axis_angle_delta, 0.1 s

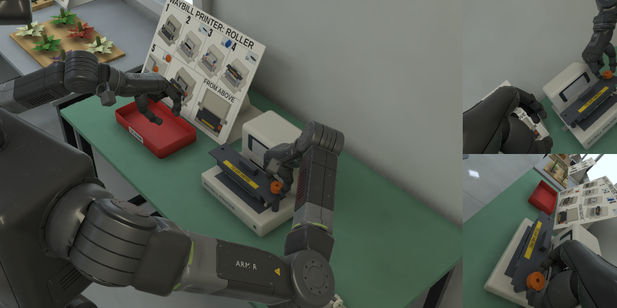R 516 -186 125, 0 -1 -100, 35 94 -1, 14, tips 17 27 124, 15 68 125, 6 44 68, -9 40 60, -21 39 54. L 462 88 241, 25 -24 -94, -83 44 -34, 28, tips 15 -25 124, 23 -68 125, 7 -68 125, -10 -40 66, -21 -39 60. Base. Camera -303 -647 1052, 61 44 -66, 58 -81 -1

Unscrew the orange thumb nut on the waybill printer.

right position: -0.2 0.0 0.1; rotation: 0.01 -0.01 -1.00 28.5; gripper: 1.8; thumb: 0.0 -0.3 0.0; index: 0.0 0.3 0.0; middle: 0.0 0.0 0.0; ring: 0.0 0.0 0.0; little: 0.0 0.0 0.0
left position: -0.2 -0.1 0.1; rotation: 0.52 -0.85 0.10 0.1; gripper: 2.8; thumb: 0.0 0.0 0.0; index: 0.0 0.0 0.0; middle: 0.0 0.0 0.0; little: 0.0 0.0 -0.1
base: 0.0 0.0 0.0
